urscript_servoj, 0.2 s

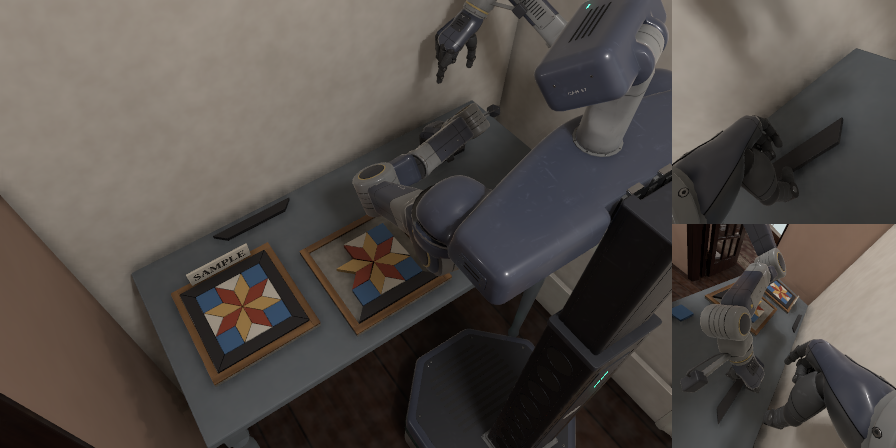R joints 33 76 -47 66 92 -105 -60, 534 -171 273, 0 0 -100, -4 100 0, 53, tips 15 0 124, 15 93 126, 6 43 74, -10 40 66, -22 39 60. L joints -11 60 -81 65 23 -78 81, 510 -130 30, -1 0 -100, -100 0 1, 19, tips 17 -23 106, 17 -71 107, 6 -44 74, -10 -40 66, -21 -39 60. Torso joints 607. Base. Camera -273 571 1133, 54 -25 -81, -51 -86 -8
servoj([0.5685, 1.3189, -0.8151, 1.1556, 1.6035, -1.8353, -1.0425]) # right
rq_move(114) # right
set_thumb([0.015, 0.000, 0.124]) # right
set_index([0.015, 0.093, 0.126]) # right
set_middle([0.006, 0.043, 0.074]) # right
set_ring([-0.010, 0.040, 0.066]) # right
set_little([-0.022, 0.039, 0.060]) # right
servoj([-0.1948, 1.0432, -1.4072, 1.1415, 0.3952, -1.3569, 1.4137]) # left
rq_move(204) # left
set_thumb([0.017, -0.023, 0.106]) # left
set_index([0.017, -0.071, 0.107]) # left
set_middle([0.006, -0.044, 0.074]) # left
set_ring([-0.010, -0.040, 0.066]) # left
set_little([-0.021, -0.039, 0.060]) # left
set_torso([0.607])
set_base([0.000, 0.000, 0.0000])

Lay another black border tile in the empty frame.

servoj([0.5686, 1.3185, -0.8150, 1.1550, 1.6036, -1.8352, -1.0434]) # right
rq_move(115) # right
set_thumb([0.016, 0.000, 0.124]) # right
set_middle([0.006, 0.044, 0.073]) # right
set_little([-0.021, 0.039, 0.060]) # right
servoj([-0.1920, 1.0405, -1.4113, 1.1423, 0.3858, -1.3502, 1.4195]) # left
set_middle([0.006, -0.044, 0.075]) # left
